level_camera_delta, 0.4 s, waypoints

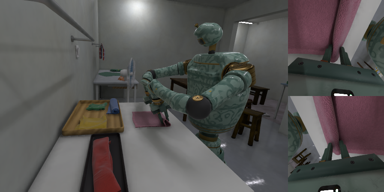R 101 360 974, 35 94 6, -91 35 -21, 24. L 140 361 819, 35 93 10, 91 -36 22, 25. Base. Camera 386, 1 26 97, 100 -6 0

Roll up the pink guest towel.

R497500499499500505501 L497500499498500504501 B500500500
